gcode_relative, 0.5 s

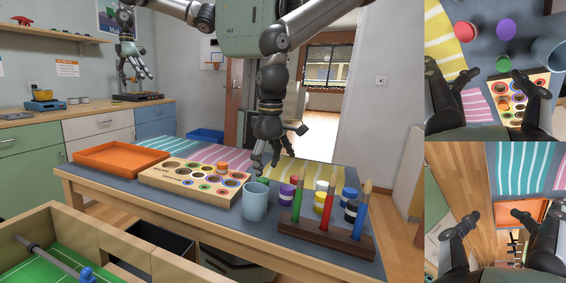R 480 -338 292, 1 1 -100, -15 99 1, 56, tips 0 -38 145, 23 99 132, 0 36 147, -23 99 132. L 522 329 81, -5 2 -100, 99 -14 -5, 56, tips 0 38 145, 23 -101 130, 0 -36 147, -23 -101 130. Base. Camera 1072 542 318, -77 -56 -29, -59 80 2

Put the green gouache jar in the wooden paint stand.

T1 G91 G1 X0.0 Y-0.3 Z-0.1 A0.0 B0.0 C0.0 S56.3
T2 G91 G1 X4.4 Y-0.3 Z-2.2 A-0.1 B0.2 C2.3 S56.3
